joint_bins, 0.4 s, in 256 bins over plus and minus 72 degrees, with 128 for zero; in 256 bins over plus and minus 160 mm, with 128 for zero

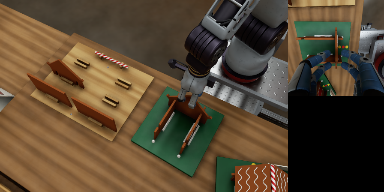R joints 19 -1 138 0 43 162, 590 -103 141, -1 0 -100, -100 1 1, 26, tips 19 -21 146, 18 21 146, -18 21 146, -18 -20 146. Torso joints 384. Base. Camera 1021 -18 878, -42 -26 -87, -50 87 -1

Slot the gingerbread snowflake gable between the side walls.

146 132 111 128 141 110 53 128 128 128 128 128 128 128 127 128 128 128 128 128 128 128 128
